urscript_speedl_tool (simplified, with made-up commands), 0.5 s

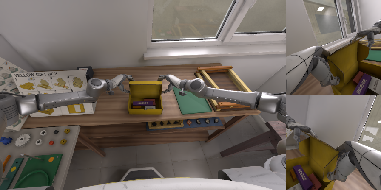R 114 545 502, -54 83 16, -41 -42 81, 50, tips 13 17 134, 25 83 136, 6 83 136, -11 84 131. L -78 545 504, 53 83 16, -40 42 -81, 49, tips 13 -18 134, 25 -84 135, 6 -83 135, -11 -84 132. Base. Camera 702, 0 78 63, 100 0 0

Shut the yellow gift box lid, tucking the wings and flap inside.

right: speedl(in_tool([0.001, 0.000, 0.002, 0.00, 0.02, 0.01]), a=5)
right: rq_move(139)
right: set_thumb([0.002, 0.002, -0.002])
right: set_index([0.000, 0.000, 0.000])
right: set_middle([0.000, 0.000, 0.000])
right: set_ring([0.000, 0.000, 0.000])
left: speedl(in_tool([0.002, -0.002, 0.003, 0.01, 0.01, -0.01]), a=5)
left: rq_move(134)
left: set_thumb([0.000, 0.000, 0.000])
left: set_index([0.000, 0.000, 0.000])
left: set_middle([0.000, 0.000, 0.000])
left: set_ring([0.000, 0.000, 0.000])
set_base([0.000, 0.000, 0.000])
